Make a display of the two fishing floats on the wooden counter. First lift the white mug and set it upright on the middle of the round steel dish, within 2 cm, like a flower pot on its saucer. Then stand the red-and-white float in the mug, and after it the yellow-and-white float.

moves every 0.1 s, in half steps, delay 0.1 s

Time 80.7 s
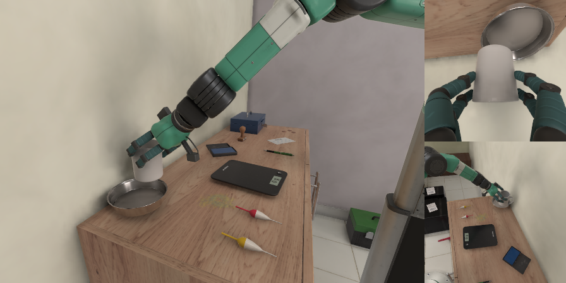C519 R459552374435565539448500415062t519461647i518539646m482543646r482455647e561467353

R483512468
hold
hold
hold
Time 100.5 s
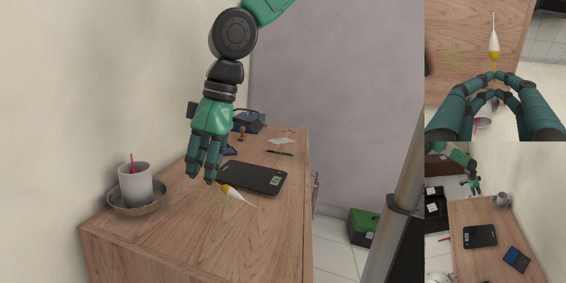C519 R497549342481598498473493404000t518492647i518506648m482505647r482493646e569442350

R452454521507482537500
R449458523507482539500
R448462521507482539500
R447464524507482539500
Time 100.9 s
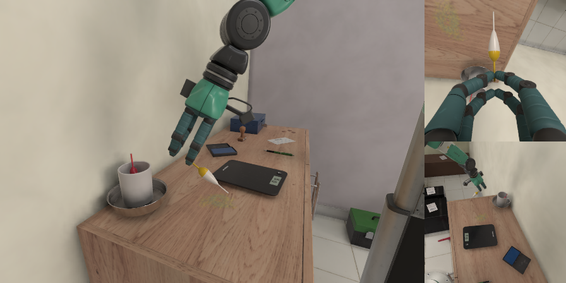C519 R486539347454589498489492401000t518492647i518506648m482505647r482493646e572435352

R445468524509484539500
R445472526511484539500
R443472524511484539500
R443472526511484539500
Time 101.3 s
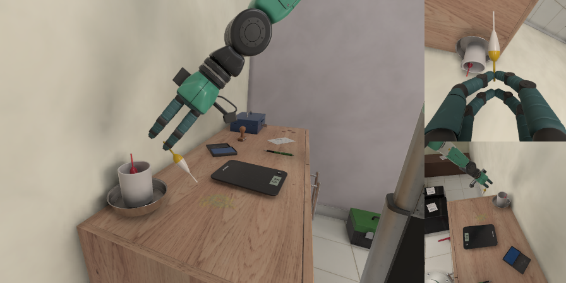C519 R474532351433574497502498400000t518492647i518506648m482505647r482493646e572434355

R445472524511486539500
R445474524511486539500
R445474524512488541500
R443478526512488541500
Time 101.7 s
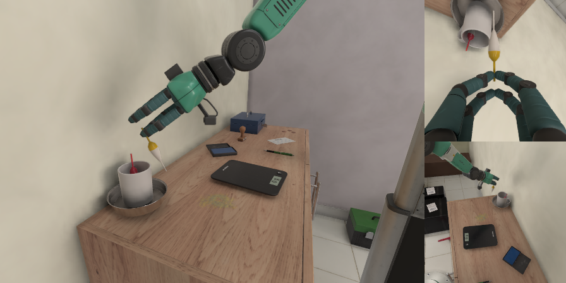C519 R463526356416555494511507401000t518492647i518506648m482505647r482493646e570438359

R437494527511492539500
R435516527511494533500
R452554519
R477582509
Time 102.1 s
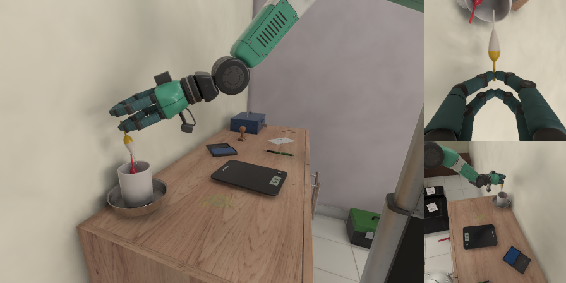C519 R450525361406534493514517403000t518492647i518506648m482505647r482493646e565450363

R494592503500500498500
R498586498
R498568498
R497554496500500498500
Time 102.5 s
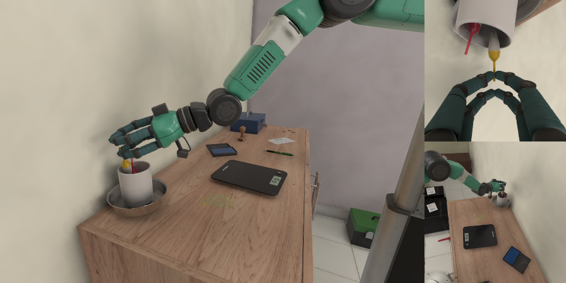C519 R449542361406534492514518403000t518492647i518506648m482505647r482493646e561466364

R497538496
R499528496
R500514498
hold
